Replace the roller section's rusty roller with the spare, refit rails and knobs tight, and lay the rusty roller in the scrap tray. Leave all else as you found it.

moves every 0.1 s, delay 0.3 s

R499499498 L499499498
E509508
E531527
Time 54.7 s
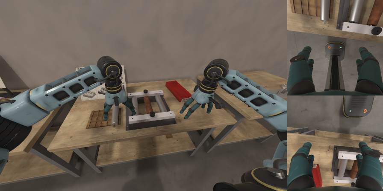C538 R566590334500600500404500472112t519434631i519566631m481566631r481434631e617563283 L473586328500600500596500528112t519566631i519434631m481434631r481566631e416548279 E484539

L499500499 E554548
E564557
E551545
hold
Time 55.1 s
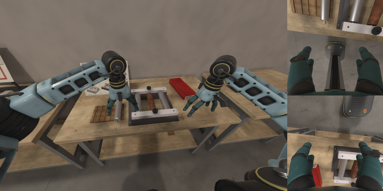C542 R573589330500600500402500478112t519434631i519566631m481566631r481434631e620562276 L479584330500600500598500522112t519566631i519434631m481434631r481566631e419547286 E488542

hold
hold
hold
hold
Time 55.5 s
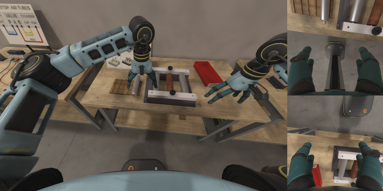C552 R592585316500600500400500498112t519434631i519566631m481566631r481434631e627558254 L500581335500600500600500502112t519566631i519434631m481434631r481566631e432544304 E500552

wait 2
B503497499
B511491497
R501500500 B521484494
B530476491
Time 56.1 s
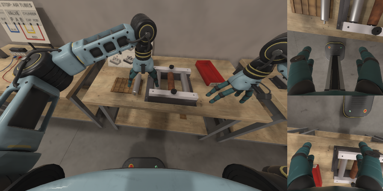C552 R592585315500600500400500499112t519434631i519566631m481566631r481434631e627558253 L501581335500600500600500501112t519566631i519434631m481434631r481566631e432544304 E500553

B538469488
B544464487
B548461486
B550459485
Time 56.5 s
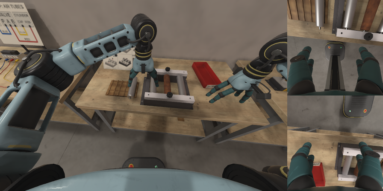C552 R593585316500600500400500499112t519434631i519566631m481566631r481434631e626559253 L501581336500600500600500501112t519566631i519434631m481434631r481566631e432544303 E500553

B550459484
B549460485
B545463486
B539468488
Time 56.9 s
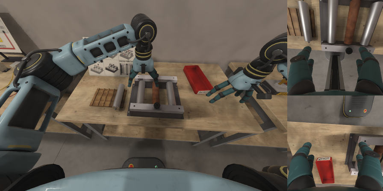C552 R593585315500600500400500499112t519434631i519566631m481566631r481434631e625558251 L501581335500600500600500501112t519566631i519434631m481434631r481566631e430544301 E500553

B532474491
R497498496 B524481493
B514489496
hold
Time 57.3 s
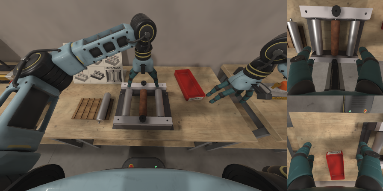C553 R592585314500600500400500499112t519434631i519566631m481566631r481434631e626558252 L500581334500600500600500501112t519566631i519434631m481434631r481566631e431544303 E500553

hold
hold
hold
hold
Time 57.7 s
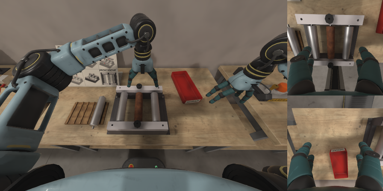C553 R592585314500600500400500499112t519434631i519566631m481566631r481434631e626558252 L500581334500600500600500501112t519566631i519434631m481434631r481566631e431544304 E500553

hold
hold
hold
hold
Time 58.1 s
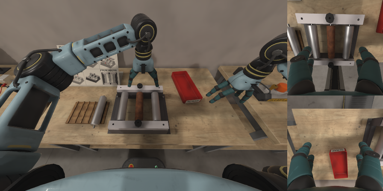C552 R593585315500600500400500499112t519434631i519566631m481566631r481434631e627558253 L501581335500600500600500501112t519566631i519434631m481434631r481566631e433544304 E500553

hold
hold
R488501497500499500500t500503500i500497500m500497500r500503500e499503505 L498503504500511500500t500497500i500504500m500504500r500496500e500495500
R474503494500497500500t500512500i500488500m500488500r500512500e497504510 L496506509500522500500t500488500i500512500m500512500r500488500e500493499
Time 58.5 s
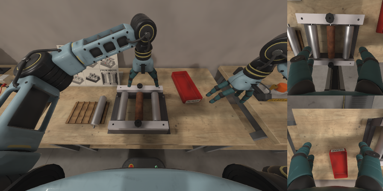C552 R592585315500600500400500499112t519434631i519566631m481566631r481434631e627558253 L501581335500600500600500501112t519566631i519434631m481434631r481566631e433544305 E500553

R455505491501495500500t500512500e493507520 L495509513500533500500t500488500i500512500m500512500r500488500
R440507489500493500500t500511500i500489500m500489500r500511500e490509529 L494511516500538500500t500489500i500511500m500511500r500489500
R430509487500492500500t500511499i500490499m500490499r500510499e486508537 L494512517500541499500t500489500i500511500m500511500r500489500
R424510486500491501500t500511500i500489500m500489500r500511500e482504543 L495512518500541499500t500489500i500511500m500511500r500489500
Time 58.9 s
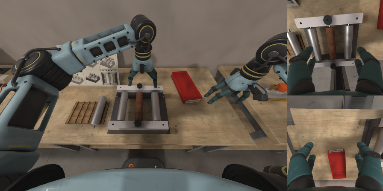C552 R588586314500600500400500498100t519442632i519559632m481559632r481441632e626559254 L500583337500600500599500487101t519558631i519441631m481441632r481559631e432543304 E500553

R422510485500491501500t500511500i500489500m500489500r500511500e477498548 L495512518500542499500t500489500i500511500m500511500r500489500
R420510484500490501500t500512500i500488500m500488500r500512500e472492552 L495512517501542500500t500489500i500511500m500511500r500489500
R421510484500490501500t500510500i500489500m500489500r500511500e468485553 L495512517501542500500t500490500i500511500m500511500r500489500
R420510484500490501500t500505500i500495500m500495500r500505500e462478554 L494512517501542500500t500497500i500505500m500505500r500495500
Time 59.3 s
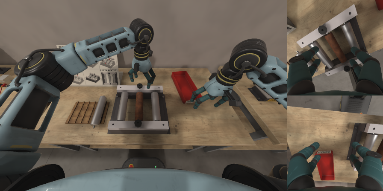C552 R567589311501600500401501489074t519456631i519546631m481546631r481454631e623561264 L499586343500600499584499446074t519544631i519454631m481454631r481546631e433543304 E500553

R421510484500491501500t500503500i500495500m500495500r500505500e455479553 L494512517500542500500t500486497i500522496m500521496r500478496
R421510484500491501500t500503499i500496499m500496499r500504499e445487552 L494512517500542499500t500496499i500505499m500505499r500495499
R421510484500491501500t500509499i500487498m500487498r500513498 L495512517501542499500t500486497i500520495m500520495r500480495
R421511484500491501500t500503500i500496500m500496500r500504500 L495512517501542499500t500505501i500493501m500494501r500506501
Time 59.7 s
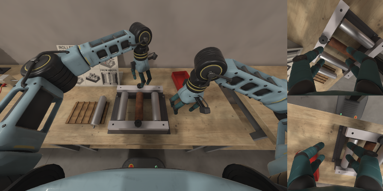C552 R541593306501600500402501478053t519466631i519536631m481536631r481464631e613558281 L498591349500600499550500414054t519535631i519465631m481465631r481535631e435545305 E500553

R422510484500491501500t500498500i500501500m500501500r500499500 L495512517501542500500
R426510484500491501500 L495512517501541500500i500489502r500511502
R437508486500493502500t500497500 L496511516501538500500
R451506489501494502500 L496510514501534500500
